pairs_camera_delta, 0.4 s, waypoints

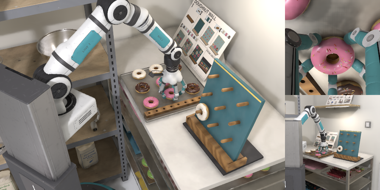R 143 -11 1703, 3 75 67, 81 -41 42, 70, tips 0 -42 147, 41 -13 147, 26 36 147, -25 35 147, -41 -13 147. Base. Camera 1146, -3 -75 -66

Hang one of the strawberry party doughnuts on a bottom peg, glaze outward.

position x=+0 y=-10 z=-10 rotation rx=-0.2 ry=+0.1 rz=-0.1 grip=-16 thumb thumb_x=+0 thumb_y=+3 thumb_z=+0 index index_x=-4 index_y=+1 index_z=-1 middle middle_x=-2 middle_y=-2 middle_z=+0 ring ring_x=+2 ring_y=-2 ring_z=+0 little little_x=+3 little_y=+0 little_z=+0
